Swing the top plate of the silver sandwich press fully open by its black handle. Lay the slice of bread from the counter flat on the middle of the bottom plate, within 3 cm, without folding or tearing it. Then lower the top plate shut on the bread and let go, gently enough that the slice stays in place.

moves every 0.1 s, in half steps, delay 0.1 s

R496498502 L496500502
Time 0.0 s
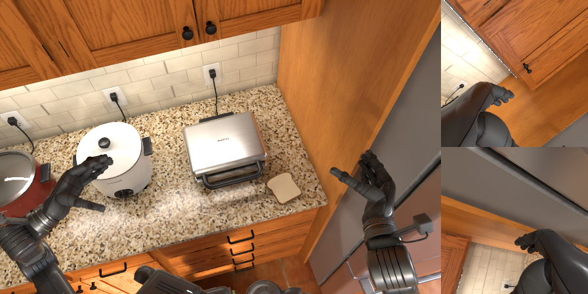C558 R556667338446497584577538551096t515488623i521606624m504606625r487607622l472604602e588730265 L418669332600492506506511401096t515512623i521394624m504394625r487393622l472396602e341749309

R496492502 L496494502
R497480499e503482501 L497480499e493478490
R497462499e503466501 L497462499e490460481
R497446499e503450501 L497446497e489444479
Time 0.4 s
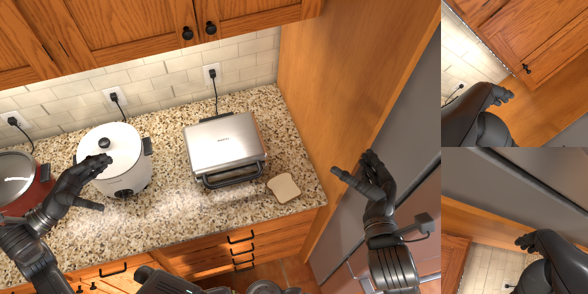C558 R556665338446497584577538551096t515488623i521606624m504606625r487607622l472604602e588729265 L418666332600492506506511401096t515512623i521394624m504394625r487393622l472396602e341747309

R496442502e501442497 L496444502e494442485
R495444504e502446499 L495446504e494446487
R495450504e503452501 L496452506e495452489
R495456504e503458503 L496458506e495458489
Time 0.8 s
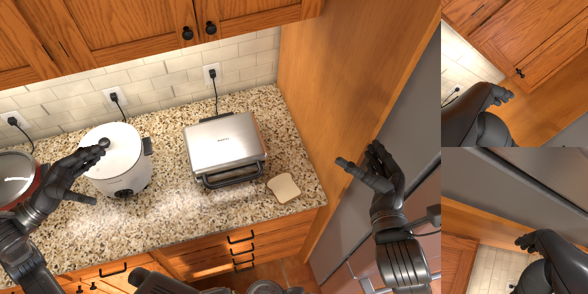C558 R557654338446497584577538551096t515488623i521606624m504606625r487607622l472604602e588719265 L418656332600492506506512401096t515512623i521394624m504394625r487393622l472396602e340736306

R496456506e503456503 L495458504e496458491
R496460506e504462509 L495462504e493460488
R495474504e505476511 L495476504e493472488
Re504492509 Le492490492
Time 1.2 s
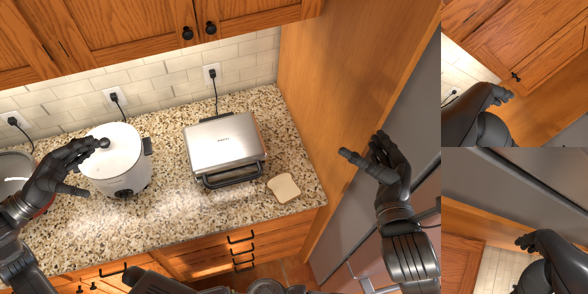C558 R556647338446497584577538551096t515488623i521606624m504606625r487607622l472604602e589710266 L418648332600492506506511401096t515512623i521394624m504394625r487393622l472396602e339727303

hold
hold
hold
hold
